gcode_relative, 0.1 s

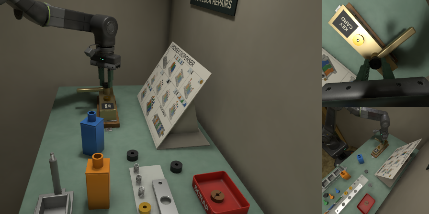R 594 347 114, 0 0 -100, -80 60 0, 27. Camera 551 -613 498, 25 86 -45, 97 -24 8

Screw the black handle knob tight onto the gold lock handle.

G91 G1 X0.0 Y0.0 Z0.0 A0.0 B0.0 C0.0 S38.8
